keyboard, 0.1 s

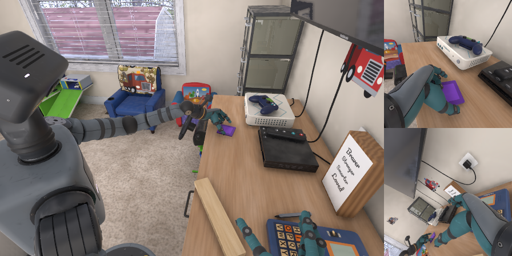R 141 344 182, -4 0 100, 100 -7 4, 96, tips 15 -12 123, 21 106 124, 4 106 125, -13 107 122, -28 104 102. L 151 524 737, 66 70 -29, -42 1 -91, 58, tips 15 3 124, 15 -97 126, 6 -44 74, -10 -40 66, -21 -39 59. Camera 548, -1 58 81, 100 2 0

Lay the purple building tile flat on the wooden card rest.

L> f2 x1
